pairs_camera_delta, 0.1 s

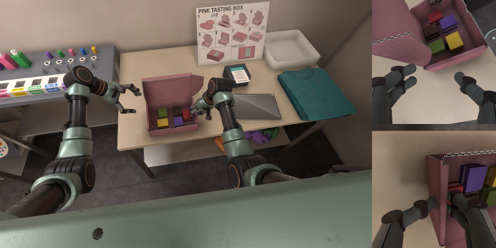R 53 -49 829, -31 37 88, -94 0 -33, 2, tips 0 -4 139, 12 14 147, -12 15 147. L -228 -100 751, 56 21 80, -16 98 -14, 62, tips 0 42 146, 12 -37 147, -12 -36 147. Base. Camera 747, 0 -49 -87

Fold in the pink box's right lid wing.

R: position x=-1 y=+10 z=+12 rotation rx=-0.9 ry=+0.7 rz=-0.2 grip=-2 thumb thumb_x=+0 thumb_y=+18 thumb_z=-9 index index_x=+0 index_y=-24 index_z=-11 middle middle_x=+0 middle_y=-25 middle_z=-11 | L: position x=-1 y=+35 z=-9 rotation rx=+8.4 ry=+0.8 rz=+17.3 grip=-7 thumb thumb_x=+0 thumb_y=-6 thumb_z=+0 index index_x=+0 index_y=+1 index_z=+0 middle middle_x=+0 middle_y=+0 middle_z=+0 | base forward=+0 left=+0 turn_left=+0.0
